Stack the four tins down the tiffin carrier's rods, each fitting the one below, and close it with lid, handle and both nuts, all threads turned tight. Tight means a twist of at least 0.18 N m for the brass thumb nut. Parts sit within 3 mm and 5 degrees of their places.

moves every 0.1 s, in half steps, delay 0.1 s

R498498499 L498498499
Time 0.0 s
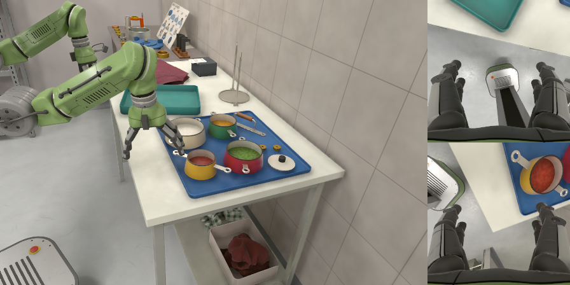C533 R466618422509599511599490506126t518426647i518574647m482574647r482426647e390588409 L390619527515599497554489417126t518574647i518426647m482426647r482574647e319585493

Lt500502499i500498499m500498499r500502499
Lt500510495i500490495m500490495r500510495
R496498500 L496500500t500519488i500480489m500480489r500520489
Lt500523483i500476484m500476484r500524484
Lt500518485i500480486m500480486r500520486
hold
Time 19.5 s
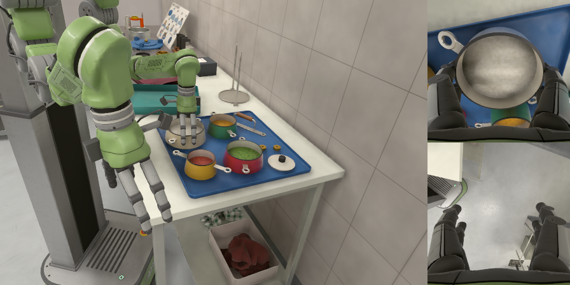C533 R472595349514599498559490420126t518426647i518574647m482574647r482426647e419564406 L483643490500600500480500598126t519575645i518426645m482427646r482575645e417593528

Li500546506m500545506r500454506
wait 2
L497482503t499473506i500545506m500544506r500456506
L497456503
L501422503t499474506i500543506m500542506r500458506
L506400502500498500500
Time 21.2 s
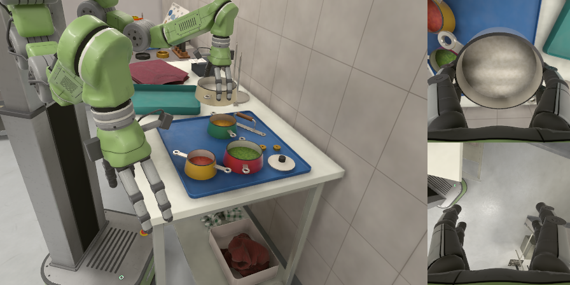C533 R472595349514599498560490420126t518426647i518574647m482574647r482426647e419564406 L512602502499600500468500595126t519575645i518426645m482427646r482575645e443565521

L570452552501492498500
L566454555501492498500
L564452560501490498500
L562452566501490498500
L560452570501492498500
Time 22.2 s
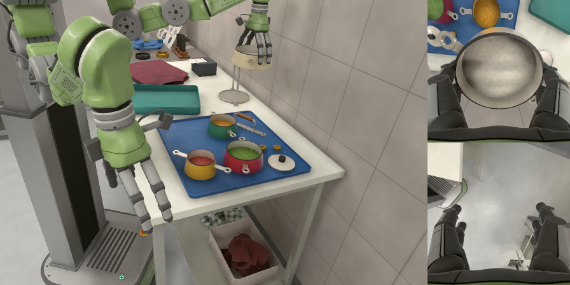C533 R472595349514599498560490420126t518426647i518574647m482574647r482426647e419564406 L544580538499600499454500589126t519575645i518426645m482427646r482575645e472544532

L509482605501490498500
L500488608503488499500
L489492608503488499500
L481494607501488498500
L473496605501488498500
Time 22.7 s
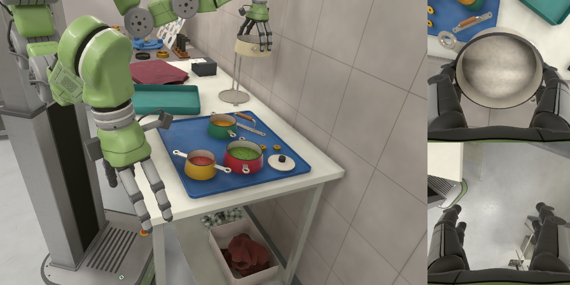C533 R472595350514599498560490420126t518426647i518574647m482574647r482426647e419564406 L544578565499600499445500583126t519575645i518426645m482427646r482575645e474541544

L468496606501488498500
L464498604502488501500
L462502599502490501500
L466516579502492501500
L474534554501494498500
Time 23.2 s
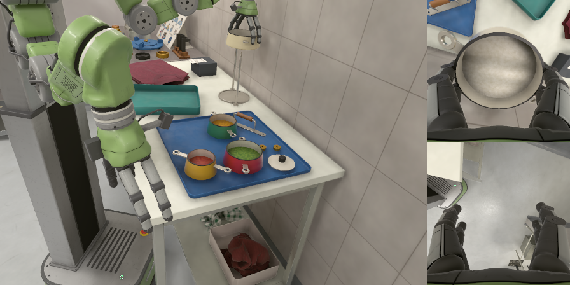C533 R472595350514599498560490420126t518426647i518574647m482574647r482426647e419564406 L536580591500600499437500578126t519575645i518426645m482427646r482575645e472542556

L483546526
L493542508
L496524499
hold
hold
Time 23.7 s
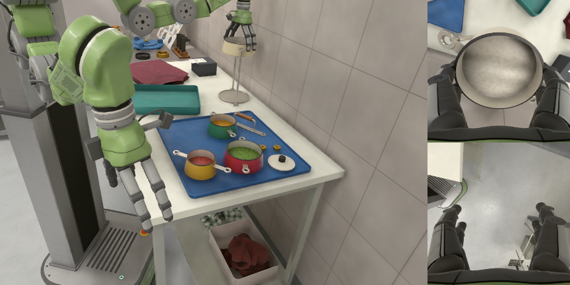C533 R472595350514599498560490420126t518426647i518574647m482574647r482426647e419564406 L534589595500600499436501577126t519575645i518426645m482427646r482575645e470550558

hold
hold
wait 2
L497494497
L498494495
hold
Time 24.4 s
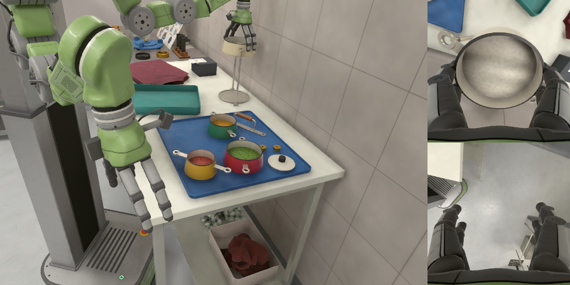C533 R472595350514599498560490420126t518426647i518574647m482574647r482426647e419564406 L534588595500600500436501577126t519575645i518426645m482427646r482575645e470549557

hold
hold
L496510499502498501500
L497524497
L497532497t499474506i501541506m501539506r501460506
L497532497
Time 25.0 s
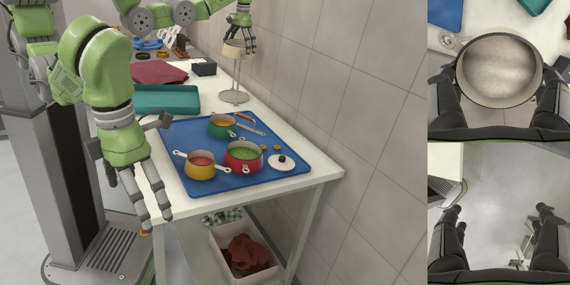C533 R472595350514599498560490420126t518426647i518574647m482574647r482426647e419564406 L534593594500600500435500576126t519575645i518426645m482427646r482575645e470553557

L496536499
L496542499i501541506m501539506r501461507
L494566498e497536497
L496580499e493542495
L496590499e491546494
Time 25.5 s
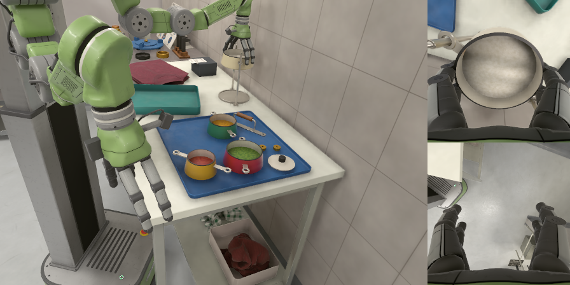C533 R472595350514599498559490420126t518426647i518574647m482574647r482426647e419564406 L534608594499600500436499576126t519575645i518426645m482427646r482575645e469562556

L496594499
L496594499
L496592499
L496580499
L498564499
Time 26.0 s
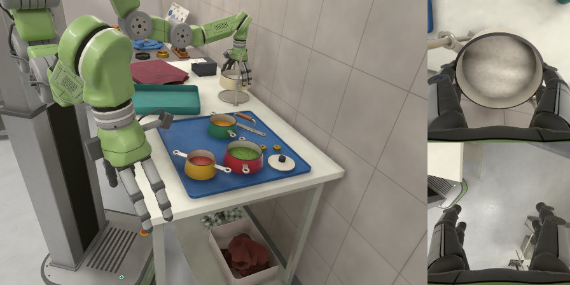C533 R472595350514599498559490420126t518426647i518574647m482574647r482426647e419565406 L534632594499600500435500576126t519575645i518426645m482427646r482575645e467573555

L498546499
L498532499
L498524499
L496522499
L496514499
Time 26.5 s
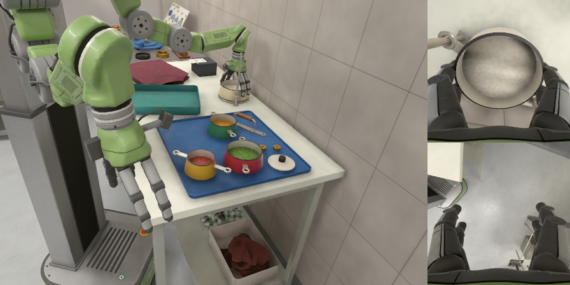C533 R472595350514599498560490420126t518426647i518574647m482574647r482426647e419565406 L534642594500600500435500576126t519575645i518426645m482427646r482575645e467576555

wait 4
L498500499t499487504i501520505m501519505r501481505
Lt500499500i500500501m500500501r500500501
Lt500501500i500499500m500499500r500501500
L498500499t500502500i500499500m500499500r500501500
Lt500493503i500499500m500499500r500501500
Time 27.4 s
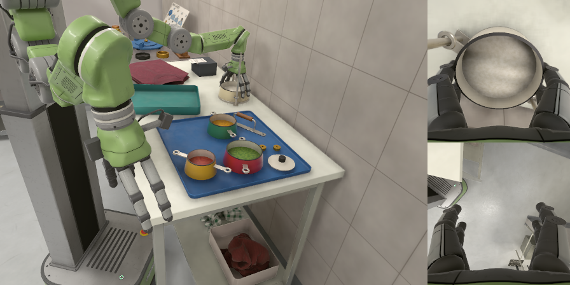C533 R472595349514599498560490420126t518426647i518574647m482574647r482426647e419565406 L534643594500600500435500576126t519578644i518422644m482423645r482578644e467577555

Lt500488504i500505502m500505502r500495502
Lt500484505i500513505m500514505r500487505
Lt500480505i500525507m500525507r500477507
Lt500472506i500538508m500539508r500466507
hold
Lt499478505i500527507m500527507r500477506
Lt499483505i500518506m500519506r500485505
Lt499488504i500513505m500513505r500491503
Lt499490503i500509503m500509503r500495502
Lt499492503i500506503m500507503r500498501
Lt500496502i500503502m500504502r500499501
Lt500499500i500501500m500501500r500499500
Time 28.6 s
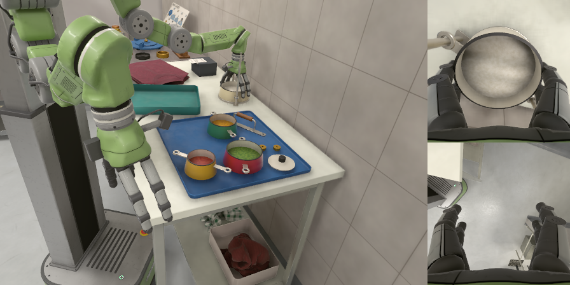C533 R472595349514599498560490420126t518426647i518574647m482574647r482426647e419565406 L534643594500600500435500576126t519577645i518422644m482423644r482577645e467576555

Lt500501500i500501500m500500499r500499501
Lt500501500i500500499m500499499r500500501
Lt500501500i500499499r500501500
Lm500499500
Li500499500m500499500
hold
Li500501502m500502502
L498488499t499505497i500498499m500497499r500504497
L498466499t499506497r500505497
L497434501t500504497m500497498
L497406501t500501499m500499499r500502499
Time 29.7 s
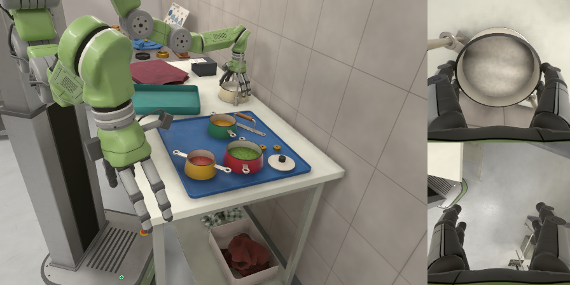C533 R472595350514599498560490420126t518426647i518574647m482574647r482426647e419565406 L534640594500600500435500576126t518581643i518419643m482419643r482581643e467576555

L498390499t500495502i500502501m500505502r500498501
L498384499t500491504i500508504m500512505r500491504
L498382499t500499501i500501501m500502501r500498501
L498382499t500495502i500510503m500509503r500490504
L498380499t500503499i500498499m500496498r500502499
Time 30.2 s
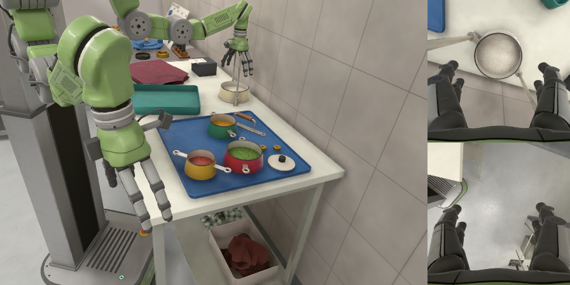C533 R472595349514599498559490420126t518426647i518574647m482574647r482426647e419565406 L533610594500600501435500576126t518577644i518422644m482424645r482578644e468563556

L500380500r500502500
L503384493
L511394478501500498500t500501500
L522422451501502496500m500499500
L536462422503502493500e508470460
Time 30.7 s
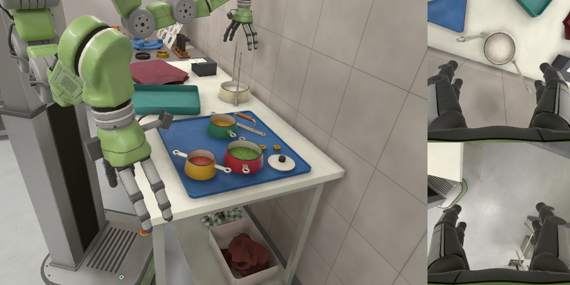C533 R472595350514599498559490420126t518426647i518574647m482574647r482426647e419565406 L535582592502600501435500576126t518579644i518421644m482422644r482579644e471545555

L542496401502502490500e503496449
L542510392500502489500e499516448
Re501500498 L535520391498502488500e501534451
L532522394498502488500
L526528394498502488500
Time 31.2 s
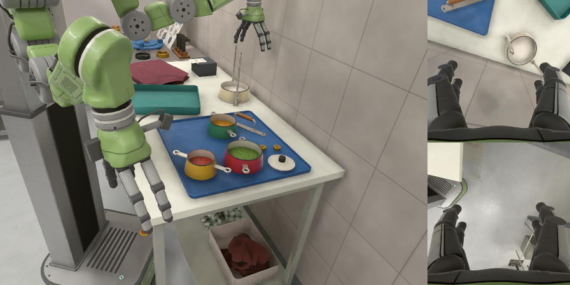C533 R472595349514599498560490420126t518426647i518574647m482574647r482426647e419564406 L546583565510599502437505578126t518579644i518421644m482421644r482579644e471550542

L521530394497502486500
L516534392496502488500
L512534390496502488500
L507534391497502490500
L503532391497502490500e483532457
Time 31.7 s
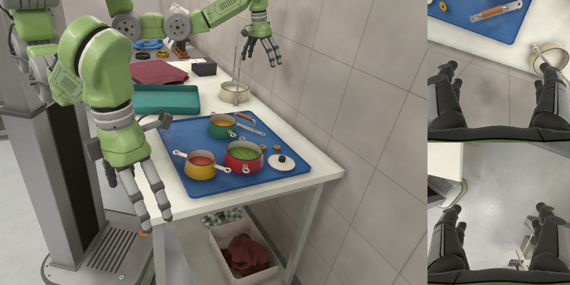C533 R472595349514599498560490420126t518426647i518574647m482574647r482426647e419564406 L552591537520598500439512578126t518579644i518421644m482421644r482579644e469563530

L498532392
L494532392
L490534392499502504500
L485532393498502506500
L481532393499502508500
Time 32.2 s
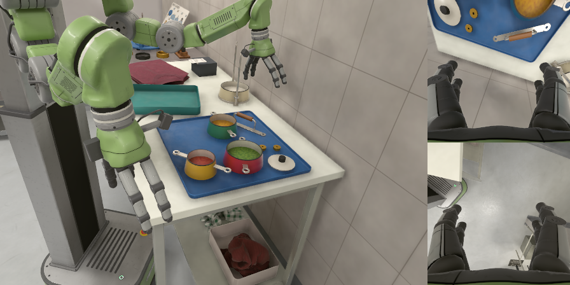C533 R472595349514599498559490420126t518426647i518574647m482574647r482426647e419564406 L551600508522598500440514579126t518579644i518421644m482421644r482579644e467568519

L476532393500502511500
L471532396499502513500
L468532397499502513500
L463532399499502513500
L458532401499502513500
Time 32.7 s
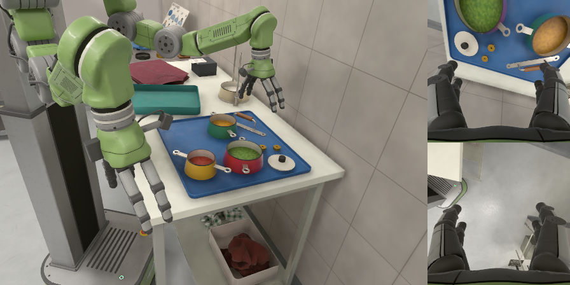C533 R472595349514599498559490420126t518426647i518574647m482574647r482426647e419564406 L544609480512599500440507580126t518579644i518421644m482421644r482579644e468568507

L453536403499502513500
L451540407499502513500
L457554424498502510500
L468570451498502506500
L482574475499502504500
